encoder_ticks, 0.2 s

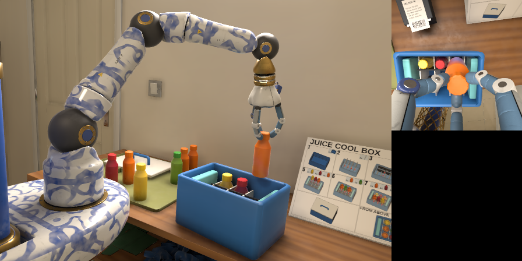R joints 2 35 -61 83 41 73 61, 475 -331 315, 19 -3 -98, -59 -80 -9, 27, tips 0 -20 145, 20 12 146, -18 11 146. Torso joints 585. Base. Camera -398 -620 493, 84 51 -20, 53 -85 6
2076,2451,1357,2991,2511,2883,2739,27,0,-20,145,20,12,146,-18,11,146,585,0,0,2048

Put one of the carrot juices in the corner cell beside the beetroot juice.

2071,2471,1365,3013,2511,2853,2738,13,0,4,132,-13,-6,122,14,-7,123,585,0,0,2048
